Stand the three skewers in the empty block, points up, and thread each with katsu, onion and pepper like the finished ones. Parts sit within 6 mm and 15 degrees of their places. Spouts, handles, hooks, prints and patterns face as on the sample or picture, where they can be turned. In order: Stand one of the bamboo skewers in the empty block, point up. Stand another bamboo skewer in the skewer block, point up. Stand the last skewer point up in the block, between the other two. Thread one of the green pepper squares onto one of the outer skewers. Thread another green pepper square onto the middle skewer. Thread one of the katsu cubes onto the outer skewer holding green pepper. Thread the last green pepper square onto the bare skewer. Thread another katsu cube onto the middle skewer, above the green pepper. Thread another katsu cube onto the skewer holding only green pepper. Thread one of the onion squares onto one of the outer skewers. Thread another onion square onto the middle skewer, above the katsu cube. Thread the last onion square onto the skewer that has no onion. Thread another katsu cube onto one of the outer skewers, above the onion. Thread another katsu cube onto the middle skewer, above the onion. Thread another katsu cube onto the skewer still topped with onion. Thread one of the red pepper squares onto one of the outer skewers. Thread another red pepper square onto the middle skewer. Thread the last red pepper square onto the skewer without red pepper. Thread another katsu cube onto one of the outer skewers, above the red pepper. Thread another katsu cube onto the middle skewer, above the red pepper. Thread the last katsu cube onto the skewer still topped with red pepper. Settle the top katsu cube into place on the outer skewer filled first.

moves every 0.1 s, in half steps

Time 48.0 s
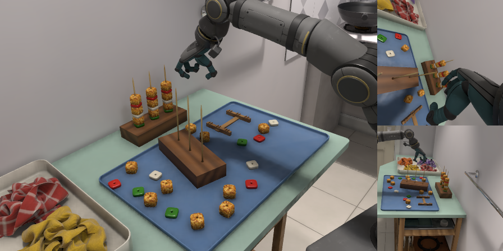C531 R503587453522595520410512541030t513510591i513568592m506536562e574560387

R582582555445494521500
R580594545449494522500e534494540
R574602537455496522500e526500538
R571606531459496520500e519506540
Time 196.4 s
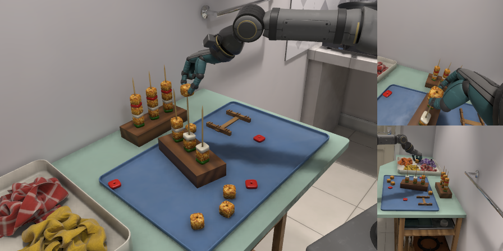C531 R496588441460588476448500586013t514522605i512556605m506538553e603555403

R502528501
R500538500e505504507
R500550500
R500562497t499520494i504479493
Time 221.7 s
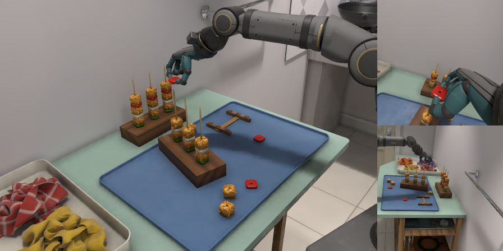C531 R486590453461588475446500584014t514521590i514557592m505538552e586559401

R498510490
R500512497
R500514500
R502518501
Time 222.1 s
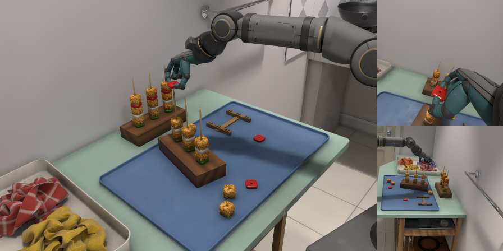C531 R485592451461588475446500584014t514521590i514557592m505538552e586559400

R502520501
R502520501
R502524501
R502526501t500505499i502492497
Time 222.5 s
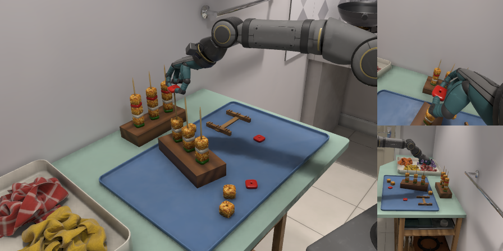C531 R485595451460588475446500584013t514521590i514557592m505538552e586559400

R502528501t500507499i502491496
R502532504t500508498i502490495
R502538504t500509497i501489495
R502544504t500511496i501488495
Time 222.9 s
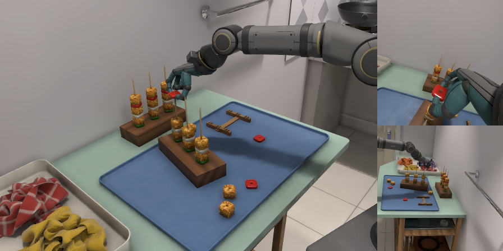C531 R486600452460588475446500584013t514521590i515556591m505538552e586559400

R502548504i502488495
R502550504
R502550504500500500500
R503550503
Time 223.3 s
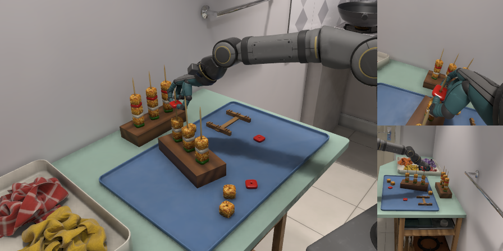C531 R486608452460588475446500584013t514522590i515556591m505538552e586559401

R502550501
R502546501
R500538503
R502526501
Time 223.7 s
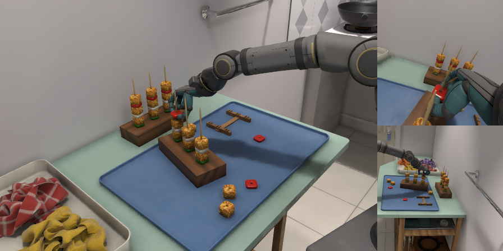C531 R486614452460588475446499584013t514522590i515556591m505538552e586560402

hold
hold
hold
hold
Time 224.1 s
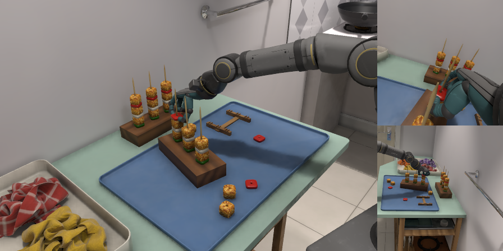C531 R486616452460588475446499584013t514522590i515556591m505538552e586560402

R500506500
R499510502
hold
R502508501
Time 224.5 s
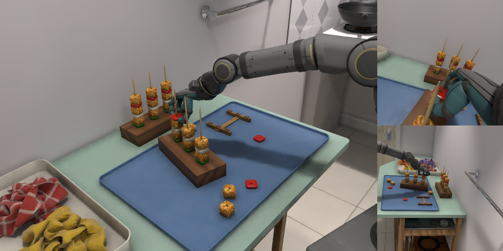C531 R486617452460588475446499584013t514522590i515556591m505538552e586560402

hold
hold
hold
R500504503t501508498i501491497
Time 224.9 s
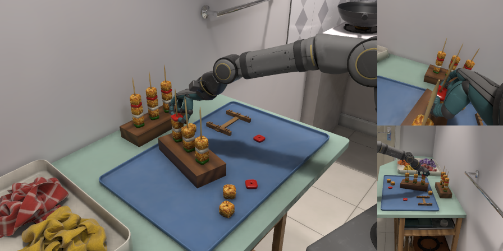C531 R486617452460588475446499584013t514522590i515556591m505538552e586560402

R500500503t500503499i500497499
Rt500499500i500501500
Rt499498500
R500502500t499497500i500501500
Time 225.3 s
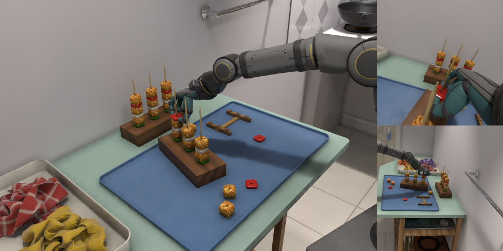C531 R486617452460588475446500584015t515521590i515558591m505538552e586560402

R502500501t499497500i500501500
R506490502t499494500i499505500m500500502
R513476509t499491501i498511500m500499505
R525466514t498492500i498509500m500498506
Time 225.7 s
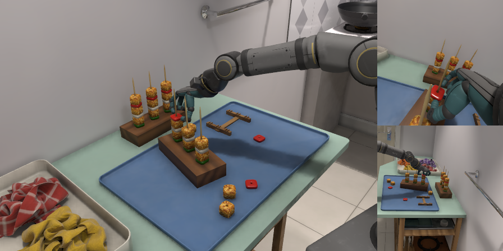C531 R487615453460588475446500584026t513513591i514566591m505537556e586560402

R541464520500498500500t499495500i499505500m500499506
R566472525501496498500m500500505
R587484530501494496500
R603498533502492494500
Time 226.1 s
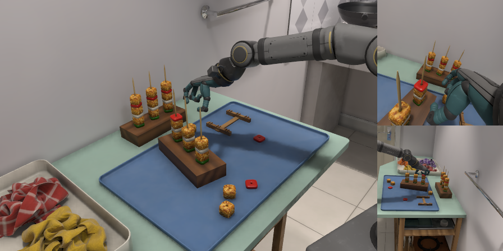C531 R500610457462589475444500583030t512510591i513568591m505536561e594556401

R610510534502492494500m500500501
R615520532502494494500
R615528532501496493500
R613536528501496493500
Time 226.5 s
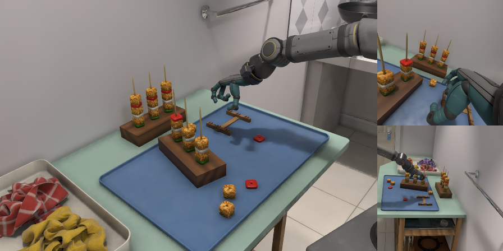C531 R521614463466591475441501581030t512510591i513568591m505536562e603553399

R610544526504496493500
R607554520504496493500
R602562516504496493500
R589568510504494495500e536502507
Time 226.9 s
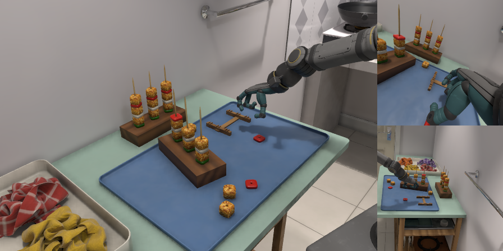C531 R540624466471593476439501580030t512510591i513568591m505536562e610552397

R573570504505492497500e535506514
R551562499505492497500e528508516
R532548496e520506514
R515526497503498497500
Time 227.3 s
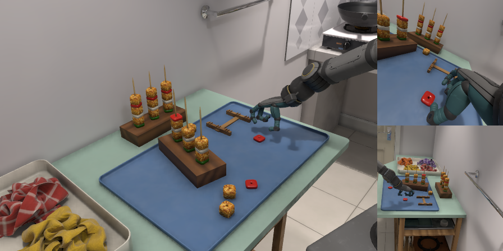C531 R549635466473594478436500577030t512510591i513568591m505536562e615553399

hold
R500502500
hold
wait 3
R491512495t501505500i500495501
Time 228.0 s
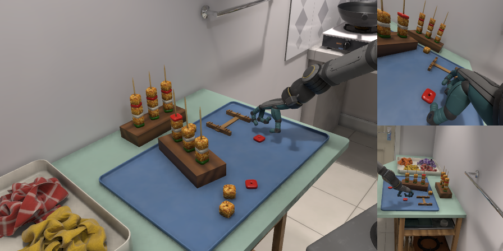C531 R549636466474594478436500577030t512510591i513568591m505536562e616553400

R485526490
R482536487500498500500i500495500
R486538488t501504500i501495500
R491530492i501495500
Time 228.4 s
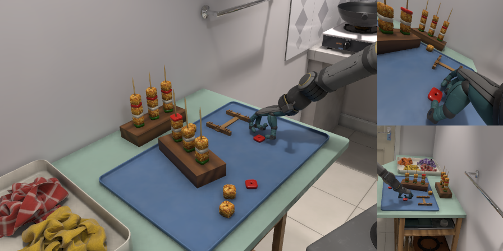C531 R547641464474594478436500577022t513515591i514563592m505536562e616555403

R495520496i500495500
Rt500502500i500495500
Rt500502500i501495500
R502502501t500504500i501495500
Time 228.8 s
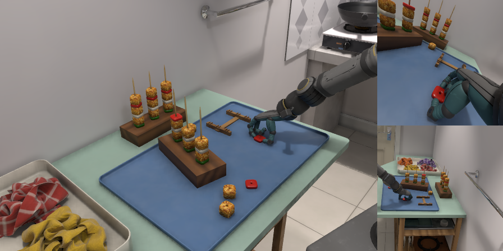C531 R546644463474594478436500576017t514517591i514557592m505536562e616556404

Rt499501499i500499499
Rt499503499i500497498m500500499
Rt500506498i501495497m500500497
Ri501494497
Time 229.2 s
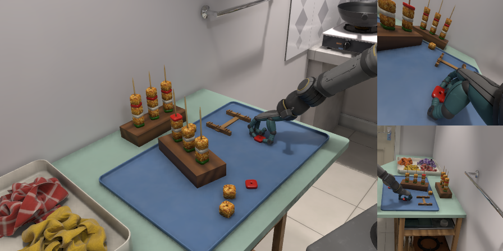C531 R546644463474594478436500576015t514519590i514556591m505536561e616556404

Rt500507498i501492497m500500497
Rt500505499i501493498m500500497
R499498502t500506499i501492498
R496484499m500500497
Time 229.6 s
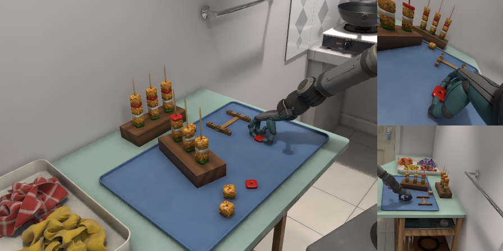C531 R546644463474594478436500577013t515520591i514556591m505536557e616556404

R490468499t500505498
R477446493498502499500t500503498i501494498m500500498
R462432489497504497500t500501499i501496499m500501498
R445420482497504497500m500501499
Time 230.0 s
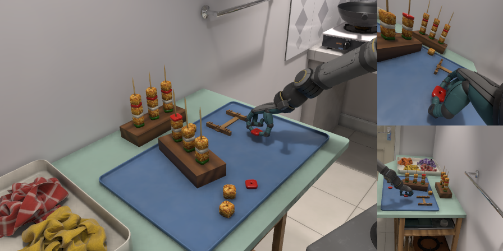C531 R542636462474594478436501577013t515520591i514556592m505537555e612553399

R434414478497504497500t499501499i501496498
R426414473498504499500m500500501
R423416471498506499500i500495498
R421418469499506502500
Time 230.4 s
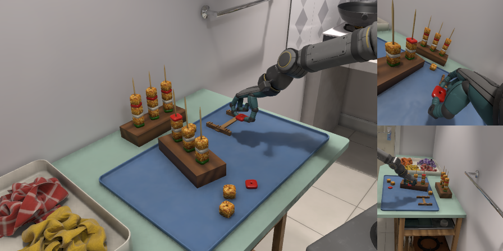C531 R530620458475594477439503579014t514520591i515556592m505537555e606550392

R420420468499506502500t500502499
R419422465500506503500t500503498i501494497m500500499
R419424465502506501500t500504498i501493497
R421424464502508501500t500505498i501492497m500501498
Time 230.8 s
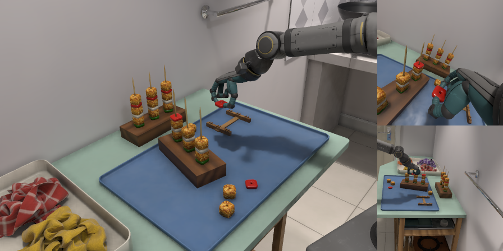C531 R515606452474594479442502581014t514520591i514556592m505537554e602550390

R421424464502508501500
R426430463500508503500
R434436467502508504500
R448452474
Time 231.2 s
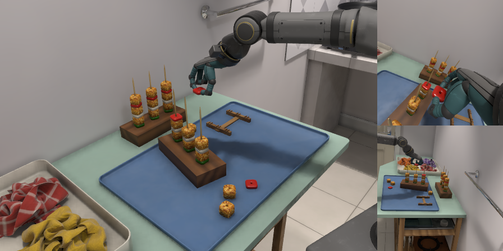C531 R502594446472594480445501584014t514520591i514556592m505538553e597552392

R465464483502506501500t500504498i501493497
R481482492t500505498i501492497
R493490496t500502499i501494498
Rt500501499i501496499
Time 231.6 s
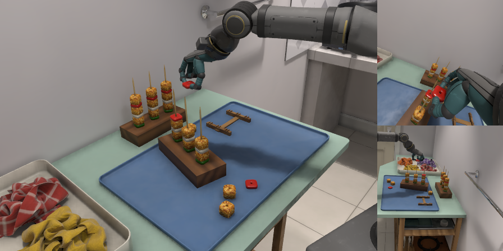C531 R496588443471594482448500586014t514521591i514556592m505538553e594553392

R502500501m500499501
Rt499501499m500499502
hold
hold
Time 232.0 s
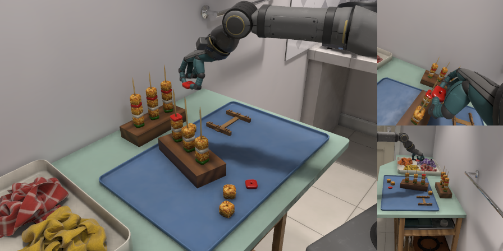C531 R496588443471594482448500585014t514520591i515556592m505537555e594553392

R497502495t500502499i501494498
R491504489t500504498i501493497m500500499
R489508485
R488510487
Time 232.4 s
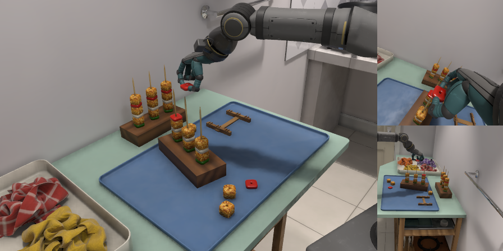C531 R494589441471594482448500585014t514520591i515556592m505537554e593553392

R492512491m500501499
R494512495
R498514499
R502514501
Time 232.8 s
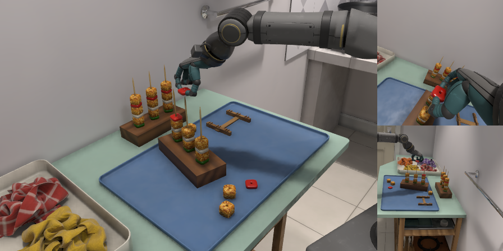C531 R493591440471594482448500585014t514521591i515556592m505538553e593553392

R502516501
R502518501
R502522501
R502524501
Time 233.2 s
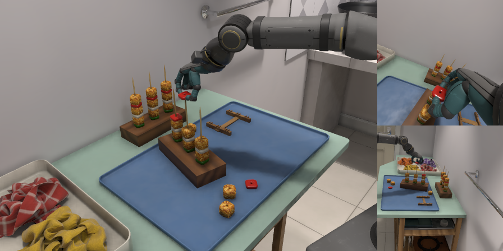C531 R493595439471594482448500585014t514521590i515556592m505538553e593553392

R502526501t500505498i501492497
R502528501500500500500t500506498i501491496
R503532500t500507498i501490496
R504538501t500508497i502489495
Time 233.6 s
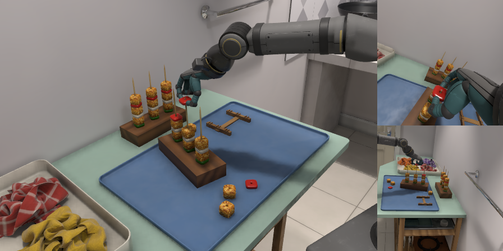C531 R493599439470594482448500585013t515521590i514555591m505538553e593552392

R504544501t500510496i502488495
R504548501
R504550501
R504550501m500500499
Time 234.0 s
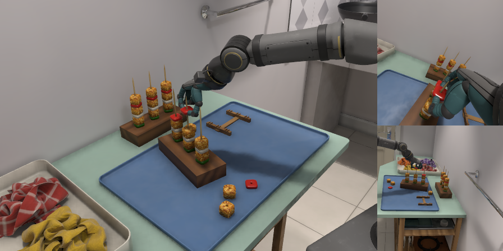C531 R494606439470594483448500585013t515522590i515555591m505538553e593552392

R503550503
R502550501
R500546500
R500538500
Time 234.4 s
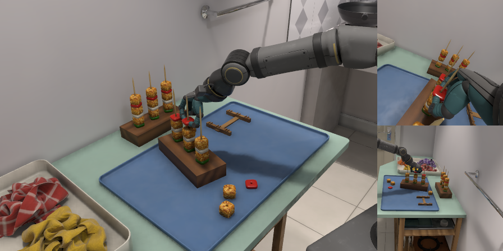C531 R494614439470594482448500585013t515522590i515555591m505538552e592553393

R502524501
R502514501
hold
hold
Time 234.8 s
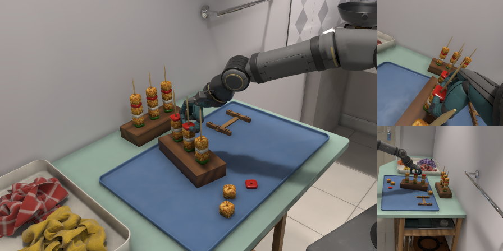C531 R494617440470594482448500586013t515522590i515555591m505538552e592553393

hold
R500500500t500505498i501494498
R500498500t500499500i500499500
Ri500501500
Rt500498500i500501500
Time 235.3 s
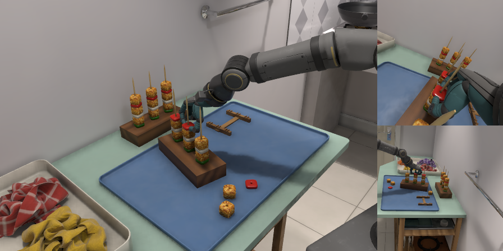C531 R494616439471594482448500585015t515520590i514558591m505538552e592553393

Rt499498500i500501500
R502496501t499497500i500502499
R505486504t499491500i499509499m500499504
R510474506t498489500i498512499m500499505
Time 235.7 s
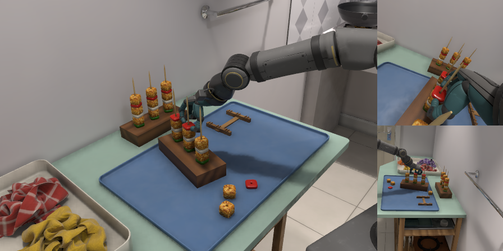C531 R494615440471594482448500585024t514514591i514563591m505537554e592553393

R520464507500494500500t498493500i499508500m500500505
R532460506498484499500m500500505
R547472501495470496500i500500501m500500505
R561488494495456493500m500499504
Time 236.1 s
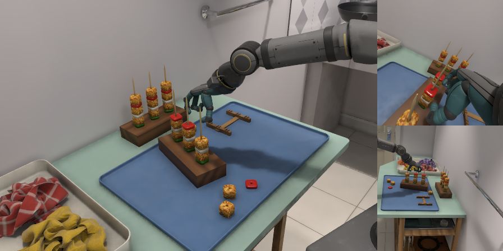C531 R499610440473594479441501581031t512510591i513569591m505537560e597552392

R575512480497442492500e547494506
R584530469498432493500
R587550456498430496500
R582562447497434500500
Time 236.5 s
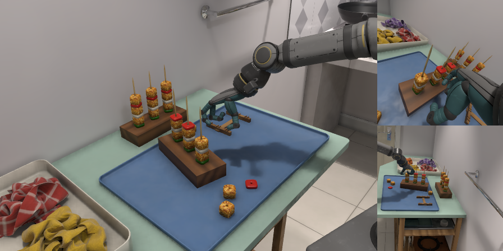C531 R516615433489595469412505548030t512510591i513569591m505536562e605550392

R576570439497438503500
R572572438499442504500
R563574438498448506500
R552570442499456507500
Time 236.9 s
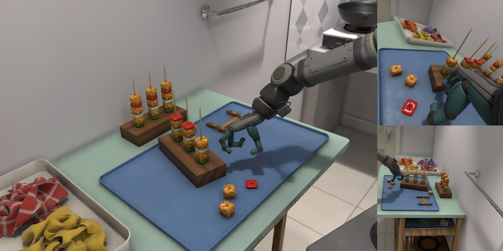C531 R527627423496594467402503519030t512510591i513569591m505536562e609550391

R538558453498466506500
R525542468500478503500
R513522485499488502500
hold
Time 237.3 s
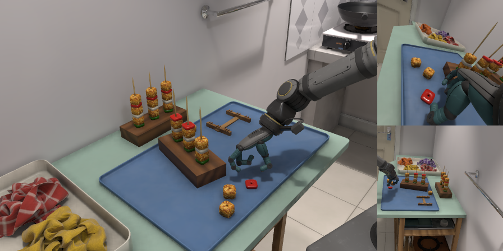C531 R532636416499594466400500502030t512510591i513569591m505536562e612551394

R503502500500498500500
R502500501
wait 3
R499512492t501505500i501495500
R500524482
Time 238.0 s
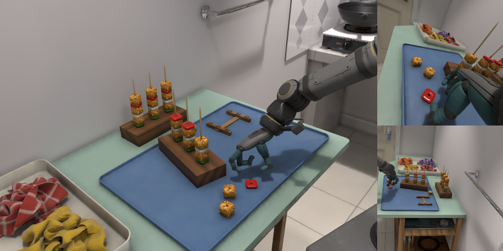C531 R533636415499594466400500501029t513510591i513568592m505536562e612551395

R501536477i501495500
R500536482t500504500i500495500
R499530489t500503500i500495500
R501520496i500495500
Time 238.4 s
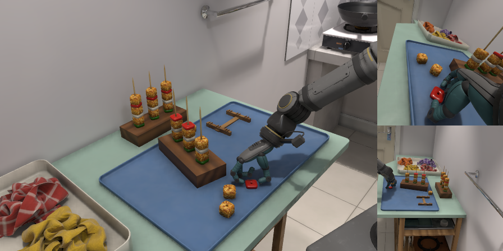C531 R532643412499594466400500501020t513516591i514561592m505536562e612552398

Rt501502500i501495500
Rt501502500i501495500
Rt501503500i501495500
Rt500501500i500499499
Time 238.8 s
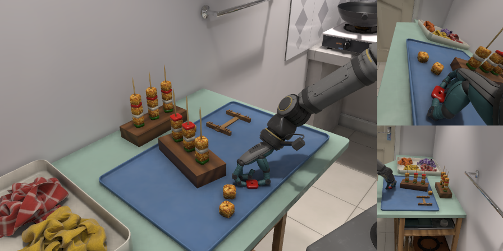C531 R533644412499594466400500501016t514518590i515556592m505536562e612553399

Rt500503499i500497498m500500499
Rt500506498i501495497m500500497
Ri501494498
R499500502t500506499i501492498m500500497
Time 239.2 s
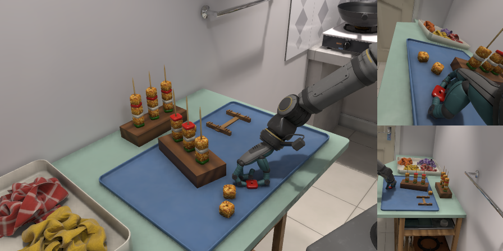C531 R533644411499594466400500501014t514520590i515556591m505536559e613553399

Rt500503500i501494499m500500497
R499498502
R497486503500502500500t500504499m500500497
R493468508500506497500t500504498i501493497
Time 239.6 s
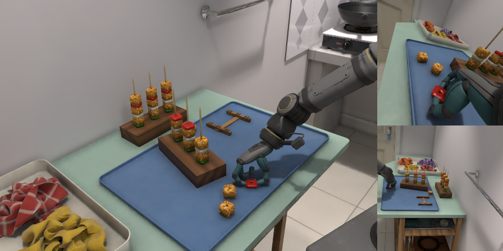C531 R532642412499594466400500502014t514520591i515556592m505537556e612553398

R487446518498514496500t499502498i500495498m500500498
R478430529498524493500t499501499i500496499m500501498
R469418542498534493500m500501499
R463410550499542492500t500501499i501496498
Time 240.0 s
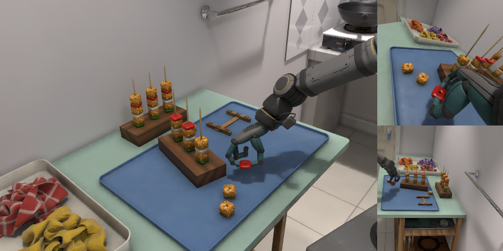C531 R528630417498594465402504518014t514520591i514556592m505537554e609549389

R459408554498546493500m500500501
R456406552500550494500
R456406549501552496500
R454404542503556497500
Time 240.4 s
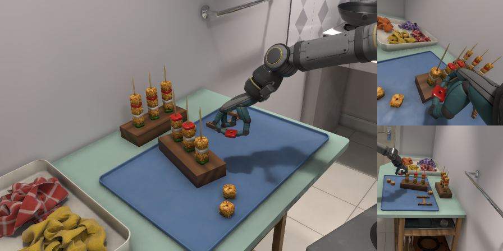C531 R520612427491594467412508547014t514520590i515556592m505537555e606548382

R451402532503560503500t500502499i501495498
R448402521503560505500i501496499
R448408505503558508500i501495498
R450420494505552510500t500503499m500500499
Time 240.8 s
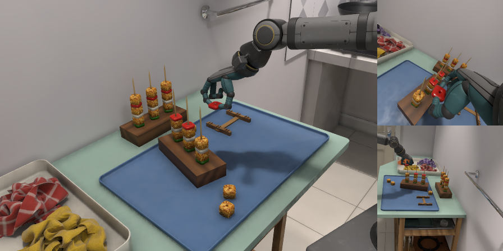C531 R510595430478594475435505576014t514520590i515556592m505537555e604548379

R458440488506540508500i500494498
R469460487505528507500t500504498i501493497m500500498
R484480494503514505500t500505498i501492497
R494492498t500504498i501493497
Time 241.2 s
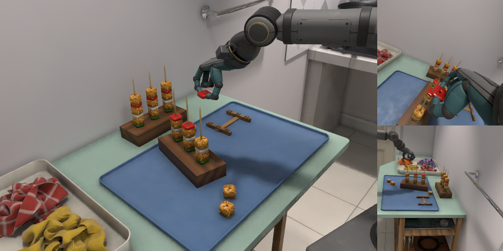C531 R505588428471594482448500585014t514521590i515556592m505537553e603548378

Rt500501499i501495498
Rm500500501
hold
Ri500496499m500500502
